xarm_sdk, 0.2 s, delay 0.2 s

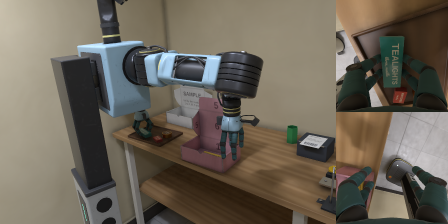R 332 -286 967, 0 -1 -100, -87 -50 0, 84, tips 19 -50 131, 19 50 131, -19 50 131, -19 -50 131. L 317 426 830, 0 0 -100, 100 -1 0, 37, tips 19 26 131, 19 -27 131, -19 -26 131, -19 27 131. Base. Camera -290 -918 1410, 48 82 -31, 84 -53 -10
right.set_servo_cartesian([332.2, -286.0, 966.6, 179.8, -0.2, -60.1])
right.set_gripper_position(636)
right.move_thumb(18.5, -50.0, 131.0)
right.move_index(18.6, 49.7, 131.2)
right.move_middle(-18.6, 50.3, 131.1)
right.move_ring(-18.6, -50.0, 130.9)
left.set_servo_cartesian([316.9, 425.7, 830.3, 179.8, 0.0, 89.3])
left.set_gripper_position(279)
left.move_thumb(18.6, 26.3, 130.7)
left.move_index(18.6, -26.6, 130.7)
left.move_middle(-18.6, -26.1, 130.8)
left.move_ring(-18.6, 26.8, 130.8)
base.move(0.0, 0.0, 0.0)

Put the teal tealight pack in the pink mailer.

right.set_servo_cartesian([331.8, -285.9, 966.8, 179.9, -0.2, -60.1])
right.set_gripper_position(639)
right.move_index(18.6, 50.0, 131.1)
right.move_middle(-18.6, 50.1, 131.1)
right.move_ring(-18.6, -50.3, 130.8)
left.set_servo_cartesian([311.6, 381.8, 890.6, 179.8, 0.0, 91.7])
left.set_gripper_position(170)
left.move_thumb(18.6, 18.7, 129.1)
left.move_index(18.6, -14.2, 127.4)
left.move_middle(-18.6, -13.7, 127.4)
left.move_ring(-18.6, 14.5, 128.2)
base.move(-0.1, 0.0, 0.0)
